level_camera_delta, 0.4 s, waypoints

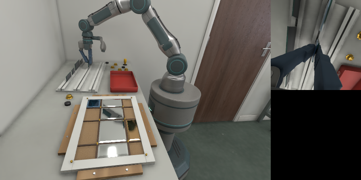R -314 339 1005, 0 100 0, 100 0 8, 4. Base. Camera 405, 4 48 88, 100 -8 0

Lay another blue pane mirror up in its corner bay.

R505469481501503500496 B500500500
